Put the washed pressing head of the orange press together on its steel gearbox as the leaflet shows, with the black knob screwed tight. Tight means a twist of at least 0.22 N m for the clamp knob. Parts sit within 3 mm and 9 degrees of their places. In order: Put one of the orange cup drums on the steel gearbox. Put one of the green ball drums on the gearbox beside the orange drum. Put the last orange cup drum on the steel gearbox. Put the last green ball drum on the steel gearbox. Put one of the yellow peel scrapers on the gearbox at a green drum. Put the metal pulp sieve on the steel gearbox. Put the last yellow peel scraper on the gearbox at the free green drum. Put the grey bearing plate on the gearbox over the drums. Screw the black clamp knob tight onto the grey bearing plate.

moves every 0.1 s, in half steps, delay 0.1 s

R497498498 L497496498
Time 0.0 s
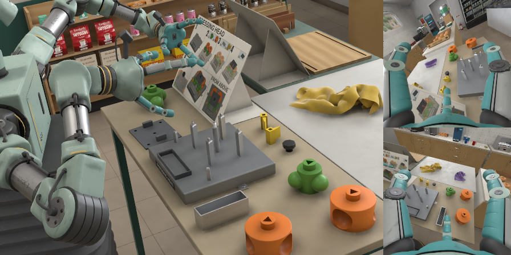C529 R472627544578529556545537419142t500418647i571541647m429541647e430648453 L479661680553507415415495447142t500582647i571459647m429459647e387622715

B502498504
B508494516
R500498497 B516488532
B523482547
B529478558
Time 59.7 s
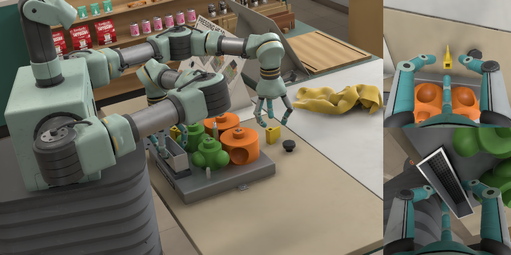C529 R457714610504600496581495442045t500471645i534518646m478509644e491645553 L538718650500600500589500454052t500534647i529483647m471483646e469653668

R495504506
R495506503504500501500
R497508498508500503500
R499510494509500505500m509502498
R501508493508500503500
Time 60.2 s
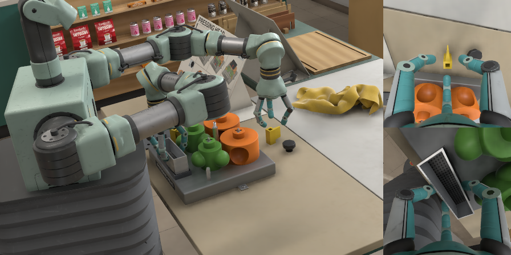C529 R457716611503600498581497441045t500472645i534519646m478509644e491648552 L538718650500600500589500454052t500534647i529483647m471483646e469653668

R499508494
R499508494
R498506496502500501500
hold
hold
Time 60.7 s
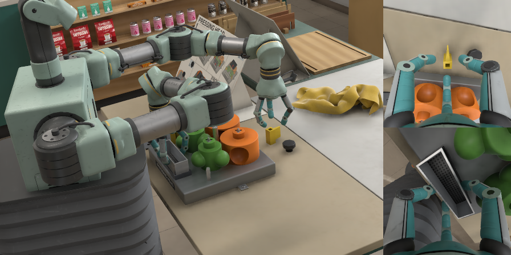C529 R457718610502600501581499441045t500472645i534518646m479509645e492650551 L538718650500600500589500454052t500534647i529483647m471483646e469653668

R500498497i488493497m507500498 L497516495500502500500
Rt500501500i494497499m503501499 L495534493500504500500
Rt500499500i500501500m500501500 L497544495
R498492499t500498500i501501500m499501500 L500538497
R500474497t500497500i502501500m498502500 L498524499
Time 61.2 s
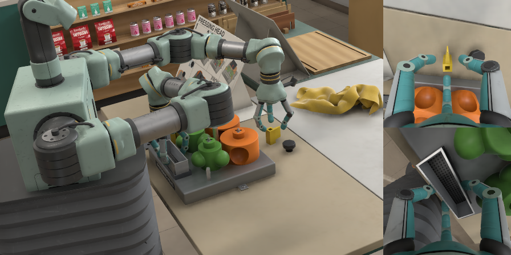C529 R457718610501600502581500441047t500471645i536519646m478508645e492649550 L537723649500600500588500452052t500534647i529483647m471483646e470657668

R501450496501500498500t500496500i503502500m497503500
R511422486507500498500t500490501i508505500m485511501 L497500498
R527406473512500494500t500487501i508505500m481515501e524444447
R553402450518500494500i504503500m486511501e537448412
R576410433523500490500t500494501i498500500m494505501
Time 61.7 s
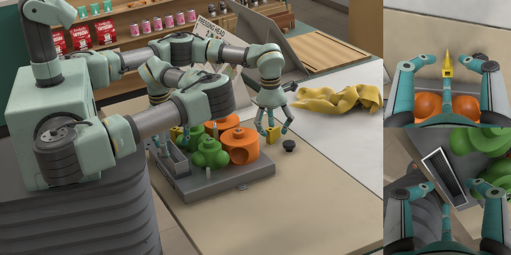C529 R460705608503600506581501441074t500458646i543524646m462521646e495640543 L538726650500600500588500452052t500534647i529483647m471483646e470658667

R595424419529500490500m499501501
R604436411533500488500
R607448407534500486500m501500500
R609456405534500486500
R610466403534500486500
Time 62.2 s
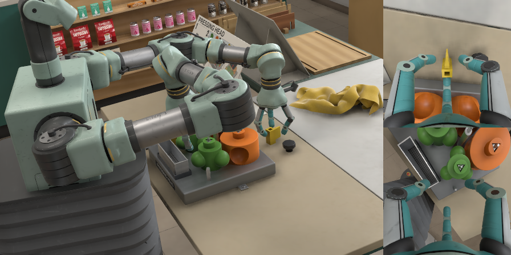C529 R481691592512595528581507442077t500454647i541524647m459523647e503636508 L538726649500600500588500452052t500534647i529483647m471483646e469658667

R611472405536500487500
R613478403534500486500
R614480401533500488500
R610486403528500487500
R604490411524500489500
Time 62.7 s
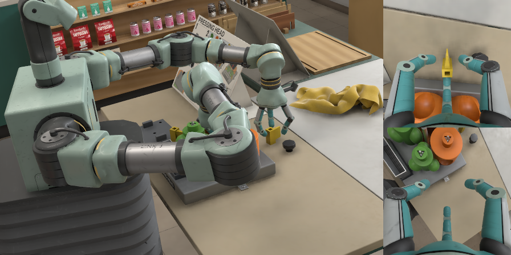C529 R505685572520584550582513445077t500454647i541524647m460523647e497645470 L538726649500600500588500452052t500534647i529483647m471483646e469658668

R586498428519500492500
R566502445512500494500
R538502469 L497498500
R517500485
hold
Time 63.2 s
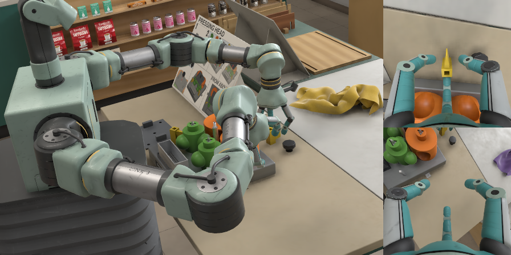C529 R521685559523577559583515447077t500454647i541524647m460523647e490650457 L538726649500600500588500452052t500534647i529483647m471483646e469658668

hold
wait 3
R496498502
R496496505
hold
hold
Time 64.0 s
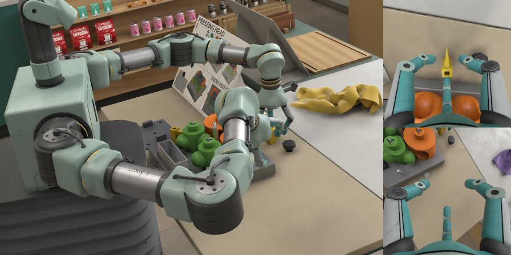C529 R521685560524577559583515447077t500454647i541524647m460523647e490650458 L538726649500600500588500452052t500534647i529483647m471483646e469658668

hold
hold
R497498498 Lt500484501i491505502m506504500
Li487508499
Lt500482499i486508498
R497498500 Li485509495
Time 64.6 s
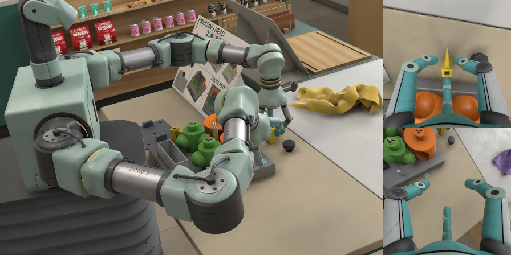C529 R521685560524577559583515447077t500454647i541524647m460523647e490650458 L538726649500600500588500452032t500520648i520488647m476486647e469658668

Lt500494499i486508495
Lt500495499i486508495m502501500
Lt500493498i486508494m504502499
Lt500492497i485508493m507503499
L496498499t500491496m510503498
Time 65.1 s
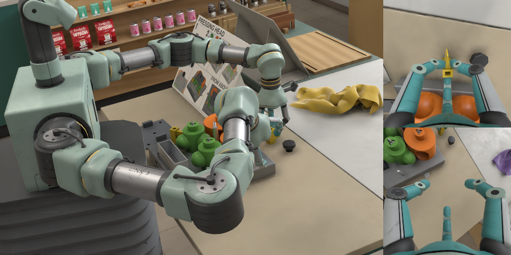C529 R521685560524577559583515447077t500454647i541524647m460523647e490650458 L538726649500600500588500452020t500513648i509494645m474486647e469658668

Lt500490495m513503496
Lt500489494m515503495
L497498500
hold
hold
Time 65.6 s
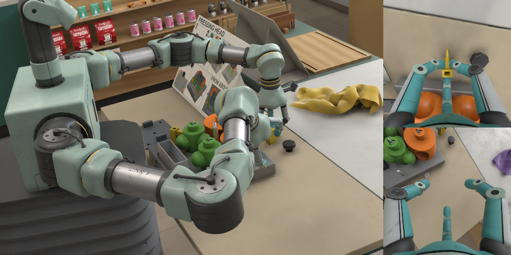C529 R521685560524577559583515447077t500454647i541524647m460523647e490650458 L537726649500600500588500452019t500512647i509494646m475485648e469658668

L497496500
L497494500
L497484500
L497470498500498500500
L495448496500496500500
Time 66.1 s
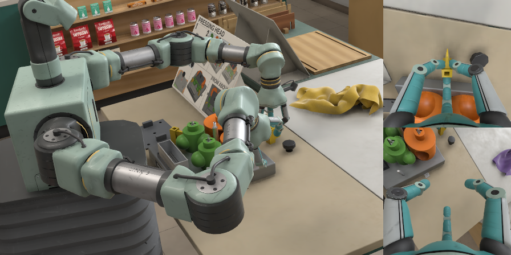C529 R521685560524577559583515447077t500454647i541524647m460523647e490650458 L537724649500600500588500452019t500512647i510494646m475485648e469657668

L491426493500490500500
L479398481500482500500
L468378467500476500500
L451372446500468500500
L435378431500462500500
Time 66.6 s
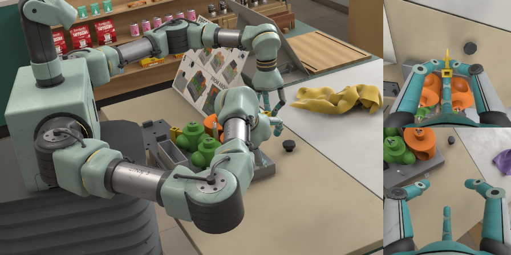C529 R521685560524577559583515447077t500454647i541524647m460523647e490650458 L533704645500600500593500464019t500512647i510494646m476485648e467645671

L420396414500458500500
L411412404499456502500
L402432394499454502500
L399448389500454503500
L394468385500454503500
